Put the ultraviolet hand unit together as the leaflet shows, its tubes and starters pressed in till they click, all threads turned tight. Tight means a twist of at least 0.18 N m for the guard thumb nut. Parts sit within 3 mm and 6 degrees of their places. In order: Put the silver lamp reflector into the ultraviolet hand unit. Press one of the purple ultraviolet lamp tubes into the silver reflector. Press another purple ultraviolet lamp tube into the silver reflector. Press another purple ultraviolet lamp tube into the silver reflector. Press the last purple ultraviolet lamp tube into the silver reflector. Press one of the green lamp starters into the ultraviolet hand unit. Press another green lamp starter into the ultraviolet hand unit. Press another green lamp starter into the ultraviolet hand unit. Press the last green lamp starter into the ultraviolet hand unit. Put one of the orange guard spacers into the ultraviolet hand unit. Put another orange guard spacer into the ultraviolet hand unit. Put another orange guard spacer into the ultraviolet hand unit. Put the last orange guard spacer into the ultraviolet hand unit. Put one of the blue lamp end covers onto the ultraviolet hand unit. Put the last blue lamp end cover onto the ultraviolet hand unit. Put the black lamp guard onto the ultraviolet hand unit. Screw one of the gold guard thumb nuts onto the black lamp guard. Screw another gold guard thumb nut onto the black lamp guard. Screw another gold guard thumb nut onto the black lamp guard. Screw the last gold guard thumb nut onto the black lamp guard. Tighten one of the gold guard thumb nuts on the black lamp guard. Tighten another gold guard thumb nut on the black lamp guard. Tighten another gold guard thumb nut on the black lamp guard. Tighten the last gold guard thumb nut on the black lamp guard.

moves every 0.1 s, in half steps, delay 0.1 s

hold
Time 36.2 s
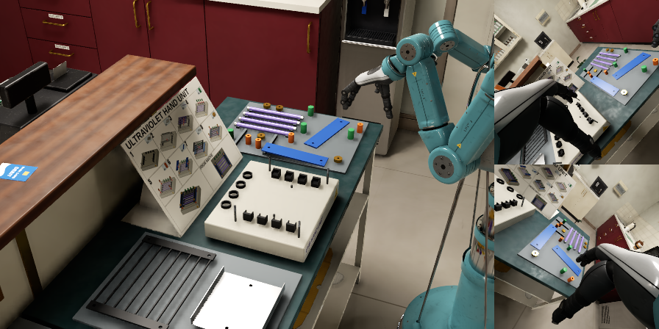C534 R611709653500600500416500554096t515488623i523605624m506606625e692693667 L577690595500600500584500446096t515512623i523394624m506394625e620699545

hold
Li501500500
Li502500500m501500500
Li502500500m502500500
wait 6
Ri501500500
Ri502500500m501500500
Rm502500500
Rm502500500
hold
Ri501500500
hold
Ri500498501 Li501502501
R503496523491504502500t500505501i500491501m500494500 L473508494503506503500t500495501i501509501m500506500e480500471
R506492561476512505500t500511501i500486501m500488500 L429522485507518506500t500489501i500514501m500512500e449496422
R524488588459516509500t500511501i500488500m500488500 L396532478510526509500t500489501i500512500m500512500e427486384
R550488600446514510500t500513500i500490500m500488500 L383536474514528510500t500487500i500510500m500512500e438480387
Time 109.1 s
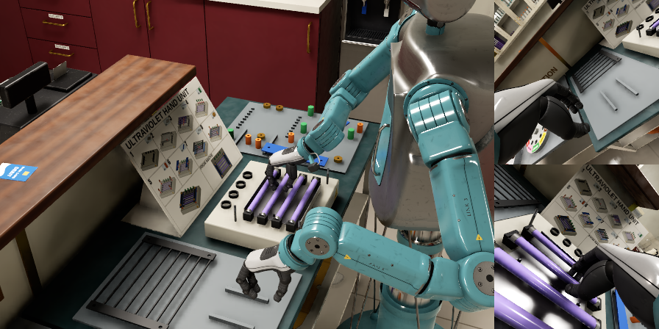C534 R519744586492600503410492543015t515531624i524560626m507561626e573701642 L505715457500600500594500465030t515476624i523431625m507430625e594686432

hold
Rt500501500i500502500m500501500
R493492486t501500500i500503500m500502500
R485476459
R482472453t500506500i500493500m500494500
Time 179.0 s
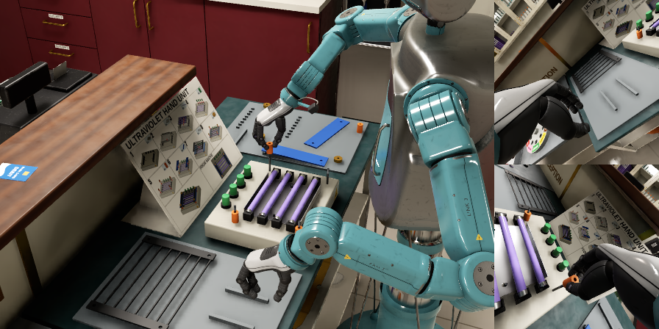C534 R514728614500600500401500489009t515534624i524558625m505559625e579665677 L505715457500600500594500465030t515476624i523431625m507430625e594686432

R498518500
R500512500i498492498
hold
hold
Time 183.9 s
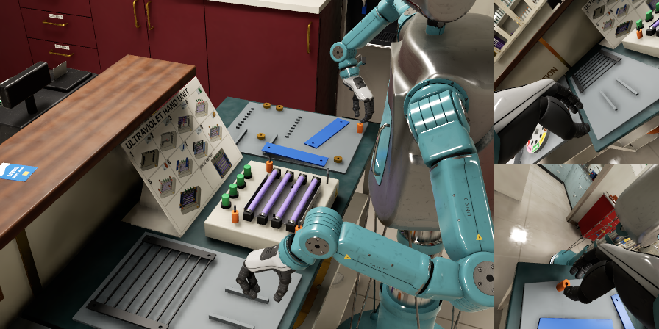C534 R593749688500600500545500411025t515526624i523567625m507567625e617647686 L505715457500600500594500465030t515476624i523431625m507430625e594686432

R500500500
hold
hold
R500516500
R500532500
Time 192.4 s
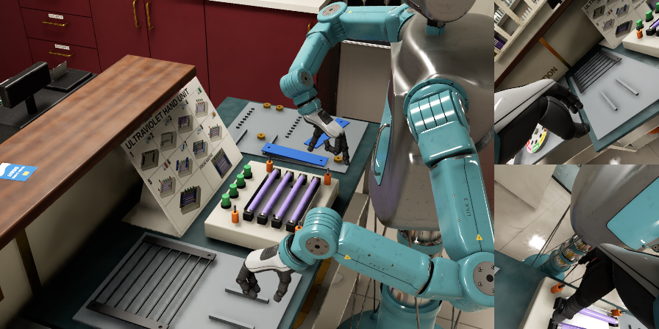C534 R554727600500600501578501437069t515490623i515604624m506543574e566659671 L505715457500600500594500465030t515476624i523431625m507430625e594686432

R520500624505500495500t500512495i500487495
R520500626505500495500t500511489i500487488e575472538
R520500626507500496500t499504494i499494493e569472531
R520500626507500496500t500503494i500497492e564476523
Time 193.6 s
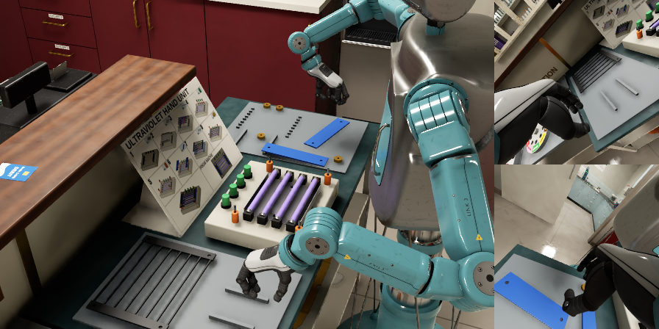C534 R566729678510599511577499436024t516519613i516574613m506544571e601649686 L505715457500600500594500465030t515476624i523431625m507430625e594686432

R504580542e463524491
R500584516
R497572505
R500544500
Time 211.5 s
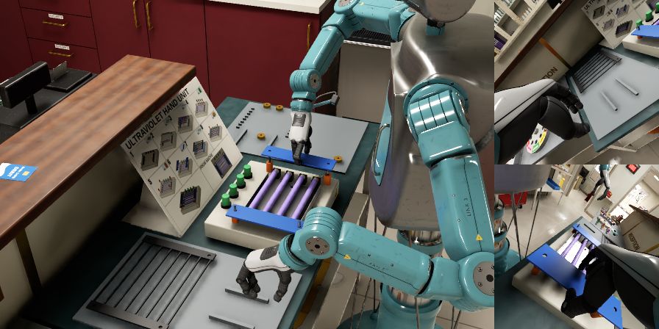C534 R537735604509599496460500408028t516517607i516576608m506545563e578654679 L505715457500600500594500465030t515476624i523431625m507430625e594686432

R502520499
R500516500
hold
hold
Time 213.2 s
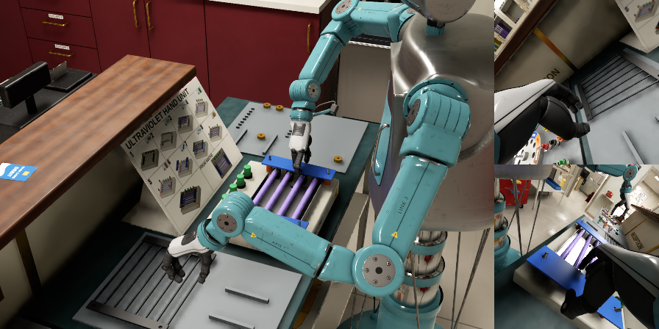C534 R537742604510599495461499408031t516516608i516579608m506545563e577658678 L464725481501600500598500479030t515476624i523431625m507430625e555692448

R505420532502514500500m500498507e545452527 L449510531
R510422562502530500500t500499501m500498508 L482504514500498502500
R513442592503546503500m500500506
R517464611503554503500m500500504 L502500500
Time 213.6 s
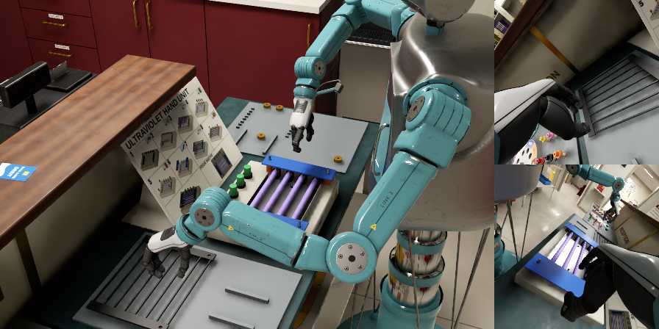C534 R538727612508600495448500415034t515513610i515581611m506543571e586650683 L455727486500600500598500482030t515476624i523431625m507430625e545693457

R517478621506558501500
R516480623506560501500m500500502
R518480622506560501500
R518480623505560503500 L500500500
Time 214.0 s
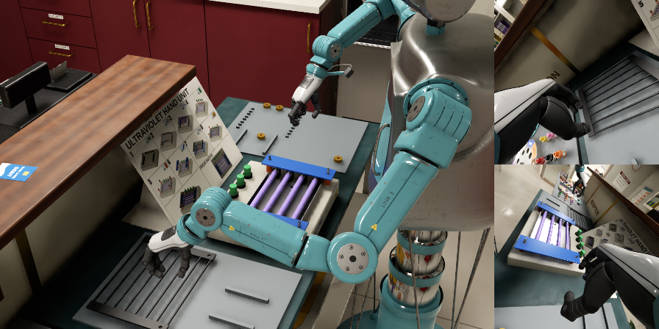C534 R541721638504600496417501444034t515513610i515581611m506543574e613645687 L455727486500600500598500482030t515476624i523431625m507430625e545693457

R516480623505558503500e588490484
R515478621506558501500e576496481
R515480612506556501500e562500482
R514482598506548501500
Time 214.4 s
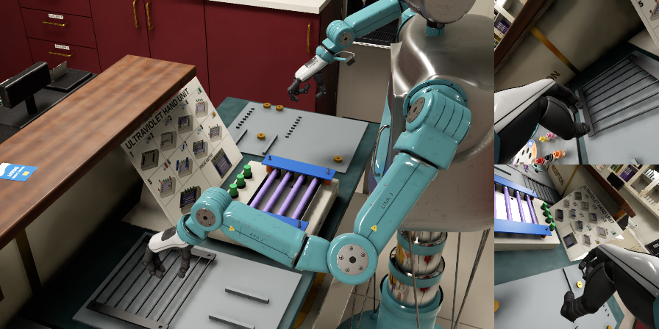C534 R544717663501600498401501483034t515513610i515581611m506543574e632643684 L455727486500600500598500482030t515476624i523431625m507430625e545694457

R510490560504528501500
R503496523502510500500
hold
hold
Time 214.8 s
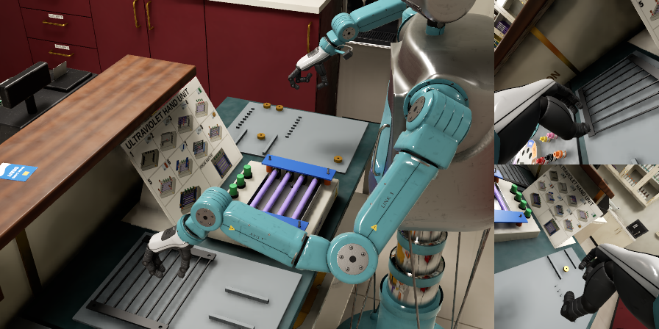C534 R546715674500600499400500501034t515513610i515581611m506543574e638643681 L455727486500600500598500482030t515476624i523431625m507430625e545693457

hold
B500501495
B501506482
B503513464
B504518450
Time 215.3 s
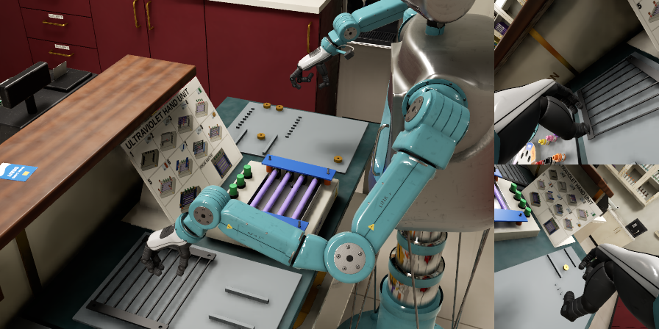C534 R548715674500600500400500503034t515513610i515581611m506543574e640643680 L453727489500600500598500480030t515476624i523431625m507430625e543693458

B504520444
B504519448
B503515459
B501508477
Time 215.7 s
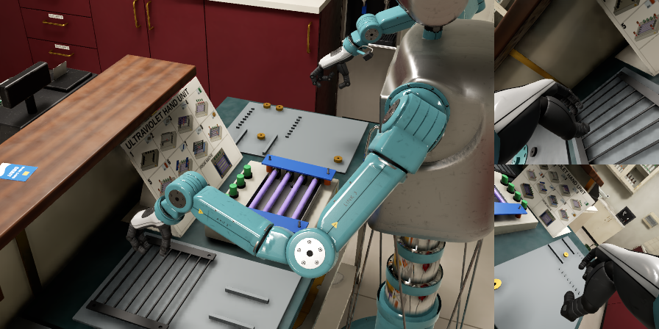C534 R565715675500600500402500518034t515513610i515581611m506543574e657643666 L442727507500600500594500465030t515476624i523431625m507430625e526693462

hold
hold
hold
hold
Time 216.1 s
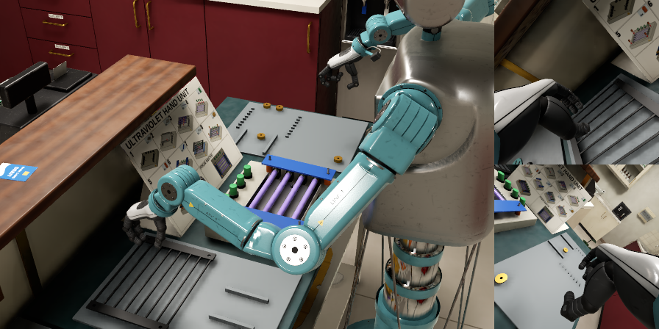C534 R570715675500600500403500522034t515513610i515581611m506543574e661643662 L440727512500600500592500461030t515476624i523431625m507430625e521693464

hold
hold
hold
L499524506t500504500i500496500m500496500
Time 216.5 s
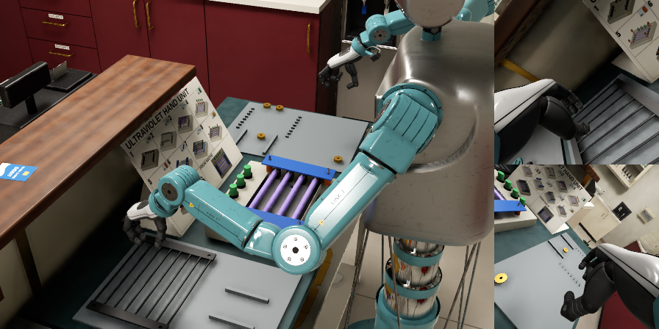C534 R570715675500600500403500522034t515513610i515581611m506543574e661643662 L440727512500600500592500461030t515476624i523431625m507430625e522693464

L498548510500502500500
L498570508
L499578504
L500576502
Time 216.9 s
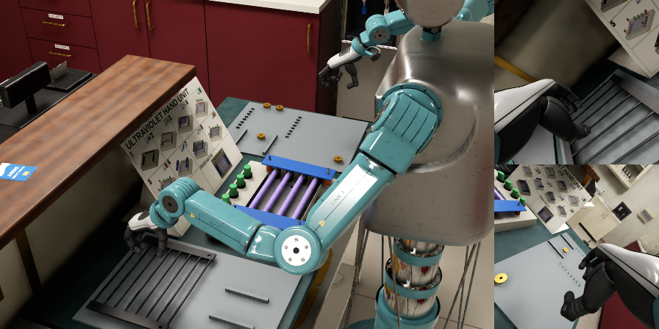C534 R570715675500600500403500522034t515513610i515581611m506543574e661643662 L439738513500600500592500460038t515479624i524427625m507427625e523695466

L500562500
L500536500
hold
hold
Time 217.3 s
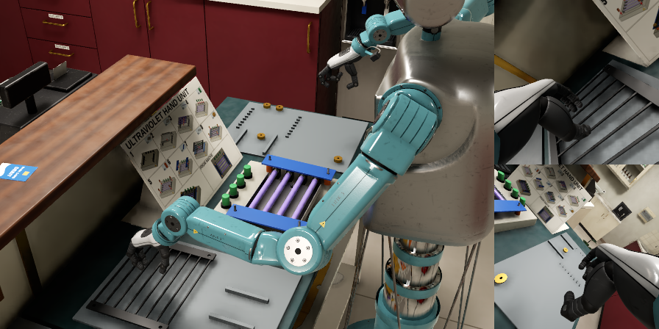C534 R570715675500600500403500522034t515513610i515581611m506543574e661643662 L439749513500600500592500460038t515480624i524427625m507427625e525698469

L500500500
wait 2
L500522500
L500542500
L500550500500500498500
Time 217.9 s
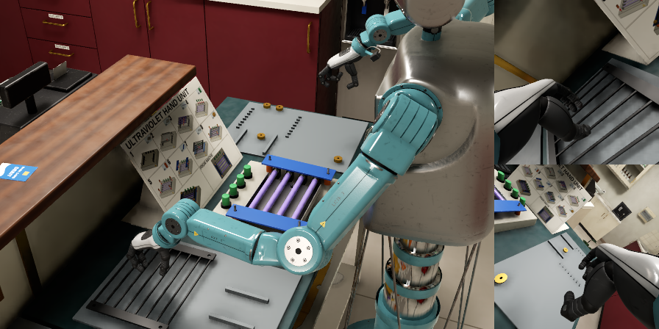C534 R570715675500600500403500522034t515513610i515581611m506543574e661643662 L439752513500600500592500460038t515480624i524427625m507427625e525698469

L500540500
L500524500
hold
hold
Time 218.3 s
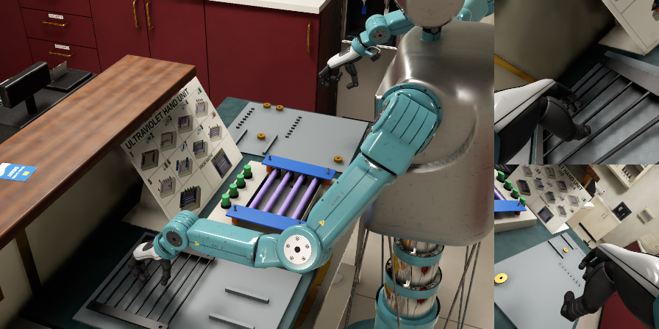C534 R570715675500600500403500522034t515513610i515581611m506543574e661643662 L439759513500600500592500460038t515480624i524427625m507427625e525699472

Lt500496500i500502500m500502500
Lt500494500i500505500m500505500
hold
Lt500496500i500505500m500505500
Lt501495499i500502499m499502499
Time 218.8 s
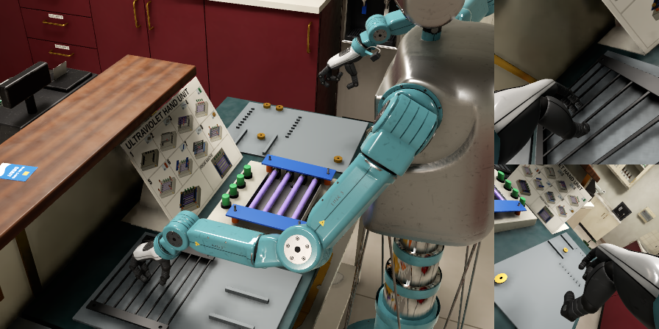C534 R570715675500600500403500522034t515513610i515581611m506543574e661643662 L439759513500600500592500460030t515476625i524431626m507431625e525699472

Lt502483495i499507498m499506497
Lt503473491i499511497m499510496
Lt502476492
L500496500t502476492i499513496m500512496
L500480500t502477493i498513497
L498460500t502478493m500511496
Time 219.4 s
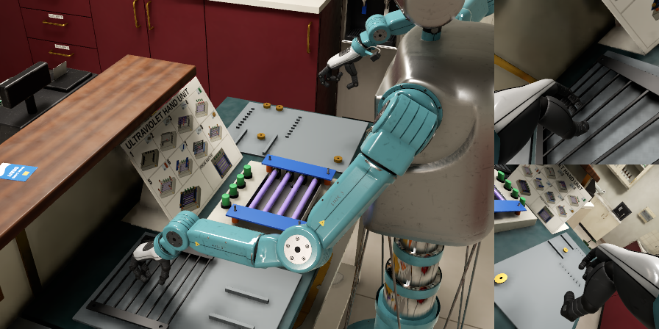C534 R570715675500600500403500522034t515513610i515581611m506543574e661643662 L439759513500600500592500460027t515473624i524431625m506431625e525699472

L498434500t502479493i498511497
L500414500t502480494i499510497m499509497
L502404500t501482495m499508498
L505404505t501483495i499509498
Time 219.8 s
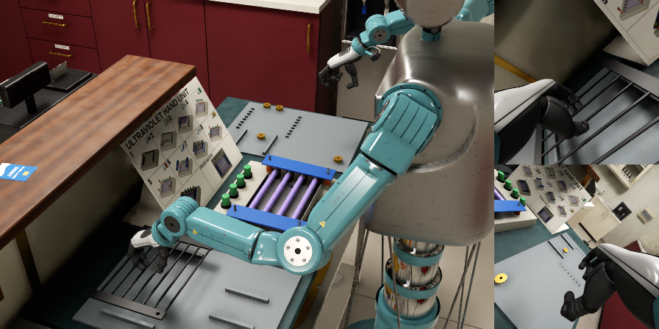C534 R570715675500600500403500522034t515513610i515581611m506543574e661643662 L439746513500600500592500460027t515473624i523432625m507431625e524697468

L524418520t501484496
L545436535i499508498
L565462548t502485496m500508497
L573486556m500507498
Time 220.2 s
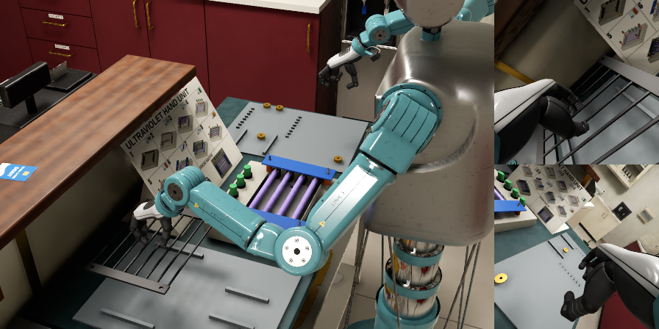C534 R570715675500600500403500522034t515513610i515581611m506543574e661643662 L444729517500600500592500460027t514473624i523432625m506431625e523696465

L578498560t502485496
L578500560i499507498
L578500560
L576500561
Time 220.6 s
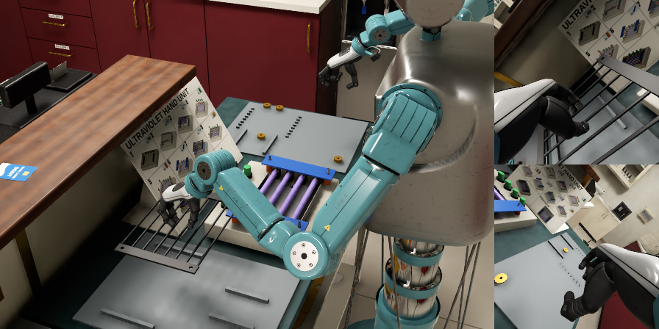C534 R570715675500600500403500522034t515513610i515581611m506543574e661643662 L460727529500600500592500461027t515474624i523432625m506431625e529701467

L578500562
L578498562
L578500560
L578500560
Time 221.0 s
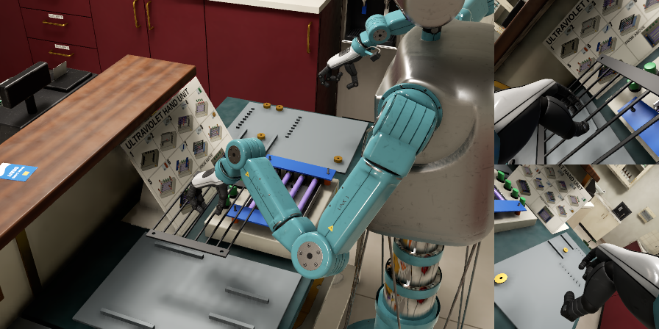C534 R570715675500600500403500522034t515513610i515581611m506543574e661643662 L476727542500600500592500461027t515473624i523431625m506431625e534706474

L578500560
L578500560t501484496i499508498m500508497
L578500560
L578498562e520510546
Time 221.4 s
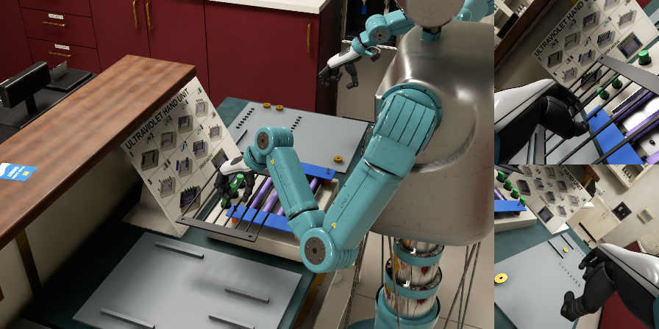C534 R570715675500600500403500522034t515513610i515581611m506543574e661643662 L492727554500600500592500461027t515473624i523431625m507431625e539710483

L578498562e503502540
L576498559e502500542
L576502559e517506549
L574504559
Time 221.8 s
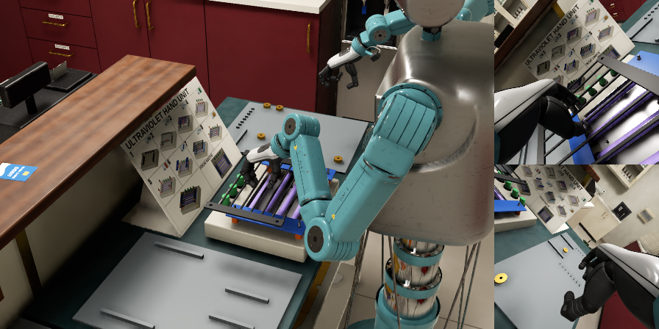C534 R570715675500600500403500522034t515513610i515581611m506543574e661643662 L509727567500600500592500461027t515473624i523432625m507432625e542711492

L557520544
L535534527
L516528510
hold
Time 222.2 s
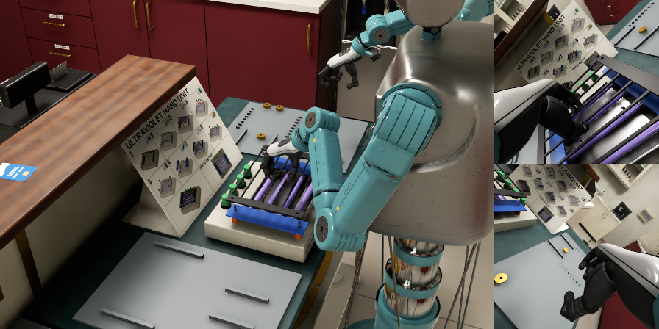C534 R570715675500600500403500522034t515513610i515581611m506543574e661643662 L520731576500600500592500461027t515473624i523432625m507432625e547713500

L500500500502502500500
hold
L498498500500500500500
hold
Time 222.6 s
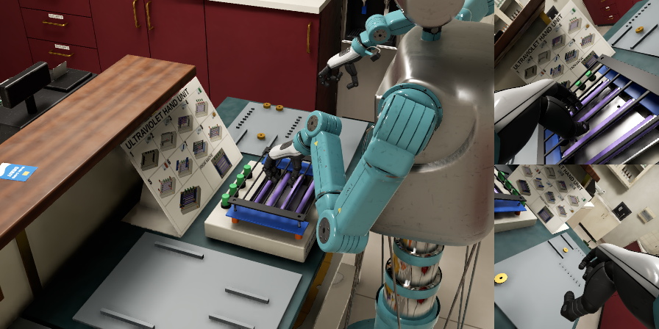C534 R570715675500600500403500522034t515513610i515581611m506543574e661643662 L521732577500600501592500460027t515474624i523432625m507432625e548713499

hold
L500500500
hold
hold
L502512500498500501500
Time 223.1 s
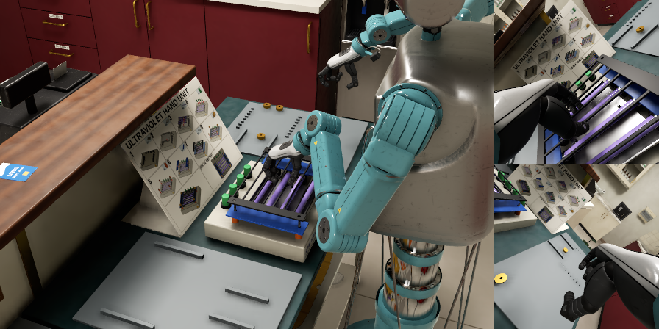C534 R570715675500600500403500522034t515513610i515581611m506543574e661643662 L521732577500600500592500460027t515474624i523432625m507432625e548713499

L502522500496500501500
L502524500
L500518500
L500510500
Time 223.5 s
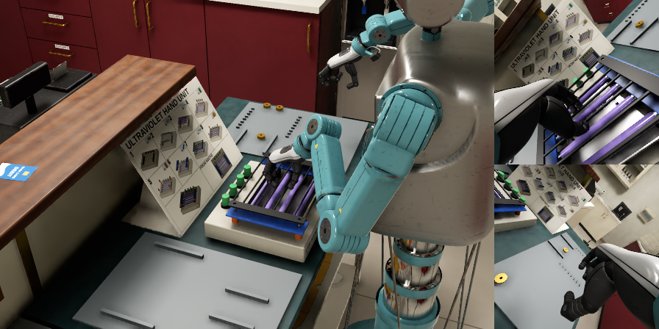C534 R570715675500600500403500522034t515513610i515581611m506543574e661643662 L521736577500600498592500460027t515474624i523432625m507432625e549713499

hold
hold
hold
hold
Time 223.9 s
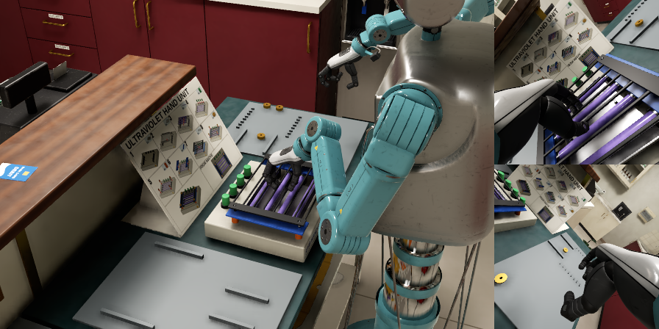C534 R570715675500600500403500522034t515513610i515581611m506543574e661643662 L521737577500600498592500460027t515474624i523432625m507432625e549713498

Rt500500501i500501502m500500501
Rt501496507i501506509m500501512
Rt502488512i503515513m499514535
Rt498480511i506520510m499537546
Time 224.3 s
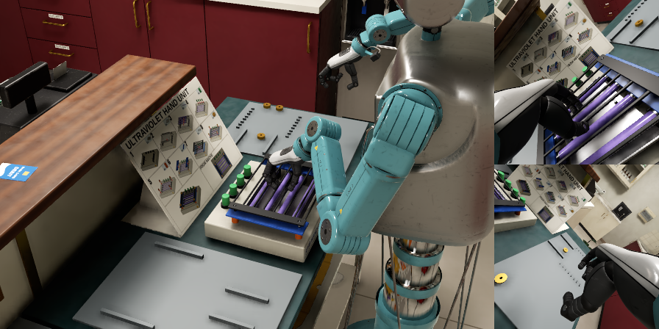C534 R570715675500600500403500522039t516510614i515586617m506543582e661643662 L521737577500600498592500460027t515474624i523432625m507432625e549713498

Rt497481506i505517504m501558536
Rt499487501i506508500m501544516
Rt501494500m501527502
Ri503500500m501512500
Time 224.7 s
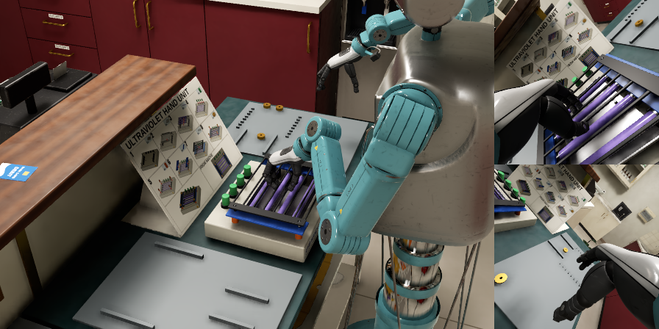C534 R570715675500600500403500522096t515489623i522605624m506597625e661643662 L521737577500600498592500460027t515474624i523432625m507432625e549713498

Ri501501500
hold
hold
R499508479500474500500t500505501i500490501m500495499 L500512500
R498516458500448500500t500511501i500484501m500489499 L500522500t500488497i500506499m499506498
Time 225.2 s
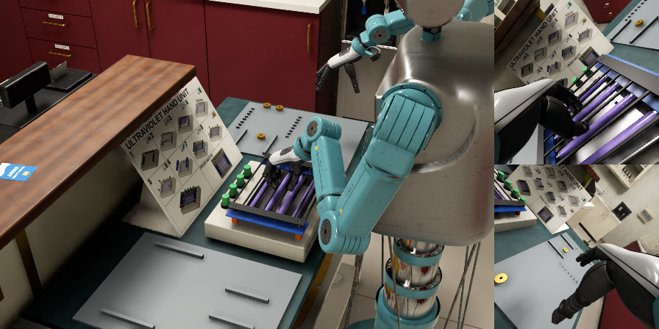C534 R570715675500600500403500522096t515488623i524606624m507606626e661643662 L521737577500600498592500460027t515474624i523432625m507432625e549713498

R497522442500428500500t500513501i500486501m500489500 L500518500t500496499i500502499m500502499
R497524436500418500500t500513500i500488500m500487500 Lt500501500i500499500m500499500
R497528434500414500500t499512500i500488500m500487500 Lt500501500i500498500m500498500
R495528433500414502500t499512500i500489500m500488500 Lt500502500i500498500m500498500
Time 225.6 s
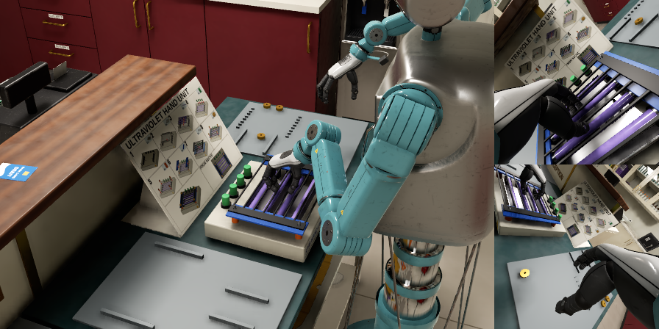C534 R569719664501600500403501476074t516502624i524589626m507594625e657642665 L521740577500600499592500460029t514475624i523431625m507431625e550714498

R497532434500414502500t500513500i500488500m500488500 Lt500502500i500497500m500497500
R497538434500416500500t500511500i500490500m500488500 L500496500
R497544444500428500500t500510500i500495500m500489500 L499466498i500499500m500496501
R498550458500446500500t500502500i500497500m500495500 L490434491t501499500i500502500m500498501e478492513
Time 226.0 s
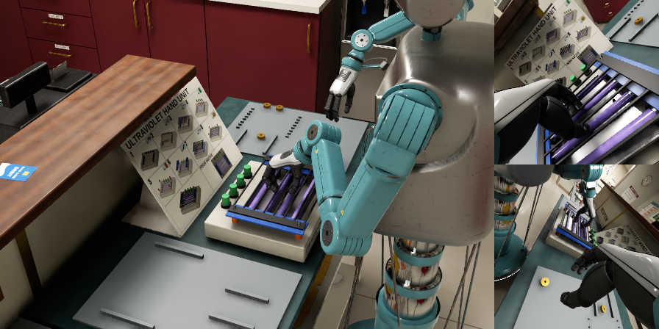C534 R569726650500600500434500425044t515516624i524574626m507578625e645644671 L521740577499600498592500460034t514477624i523428625m507429625e550714498

R500564473500466500500t500503500m500497500 L464430461500502500500t501496500i500501500m500501500e462490487
R500578484500480500500t501500500i500498500e440520512 L435446427500504500500t501489498i500503500m500505499e455488448
R500580492500490500500t501506499i500496499m500497499 L415466406500504500500t501500500i500499500m500501500e457486420
R498568500t500501500i500499500m500499500 L409478400500504500500t500494499i500503500m500503499e460482408
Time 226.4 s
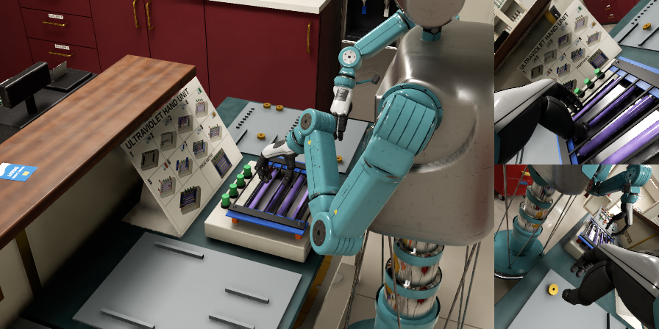C534 R569739643500600500459500409036t515521624i524571625m507571625e632649674 L514727569499600499591500459029t515473624i523429625m507429625e543712494

R502542500t500506499i500498499m500498499 L409486398500506500500t500505501i500501500m500501500
Rt499500500i500502500m500501500 L409486398500506500500
L411486397500506500500m500500501
Rm500501501 L414486393500504500500
